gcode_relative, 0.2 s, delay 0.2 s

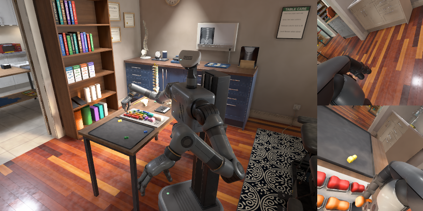R 354 -718 53, 5 5 -100, 94 34 7, 0, tips 16 35 123, 24 55 125, 6 45 64, -14 42 56. L 421 454 259, 0 0 -100, -100 0 0, 96, tips 17 13 122, 29 -106 123, 6 -107 125, -18 -107 121. Base. Camera 586 1006 833, -28 -87 -39, -95 31 -1

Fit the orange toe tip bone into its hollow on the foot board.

G4 P0
